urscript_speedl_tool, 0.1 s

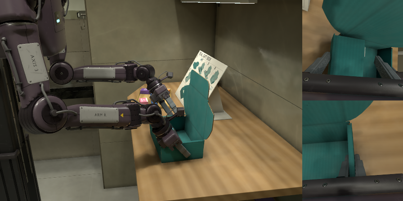R 111 525 880, 61 78 10, 17 -1 -98, 9. L 81 454 1086, 54 77 -35, 15 -49 -86, 103. Base. Camera 556, -1 34 94, 100 3 0

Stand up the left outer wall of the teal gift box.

speedl(in_tool([0.000, 0.000, 0.000, 0.00, 0.00, 0.00]), a=5) # right
rq_move(240) # right
speedl(in_tool([0.000, -0.021, 0.003, 0.03, 0.00, 0.00]), a=5) # left
rq_move(32) # left
set_base([0.000, 0.000, 0.00])
